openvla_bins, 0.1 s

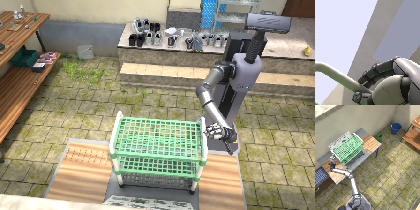R 211 131 931, -93 19 -32, 11 -68 -73, 14, tips 13 28 105, 20 53 106, 6 55 106, -9 36 48. Base. Camera 1196, 2 -67 -74

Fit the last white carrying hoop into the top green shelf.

128 128 128 128 128 128 68 128 127 128 128 130 128 128 129 128 128 128 128 128 128 128
